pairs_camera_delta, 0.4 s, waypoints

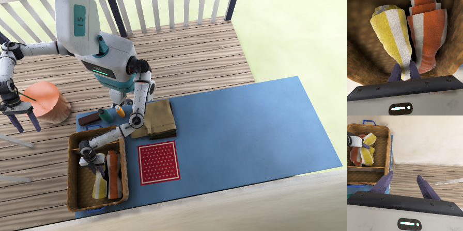R -801 79 1070, 6 82 57, -100 7 0, 87. L -453 369 1188, 6 76 64, 99 -12 5, 22. Base. Camera 1296, -3 -37 -93

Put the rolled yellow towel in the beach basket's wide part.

R: position x=+0 y=+0 z=+0 | L: position x=-6 y=+8 z=+15 grip=-4 | base forward=+0 left=+0 turn_left=+0.0
